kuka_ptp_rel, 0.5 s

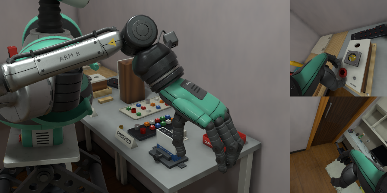R joints 84 138 -53 139 90 -74 48, 261 -479 343, 1 -1 -100, 77 -63 1, 60, tips 15 9 124, 21 84 125, 4 84 125, -12 85 122, -27 87 109. L joints -25 18 83 112 35 -81 6, 89 701 117, 1 1 -100, -38 -92 -2, 44, tips 15 -16 124, 23 -75 125, 6 -75 125, -10 -41 66, -21 -39 60. Torso joints 263. Base. Camera 50 -907 645, 24 89 -39, 96 -27 -3

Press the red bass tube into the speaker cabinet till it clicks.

R: PTP_REL {A1 0.01, A2 0.02, A3 -0.06, A4 -0.03, A5 -0.01, A6 0.04, A7 -0.05}
R: GRIP(60.5)
L: PTP_REL {A1 0.22, A2 -0.41, A3 -0.52, A4 -0.64, A5 -0.36, A6 1.03, A7 -0.32}
L: GRIP(41.5)
L: SET_thumb({thumb_x 0.0, thumb_y -1.1, thumb_z 0.1})
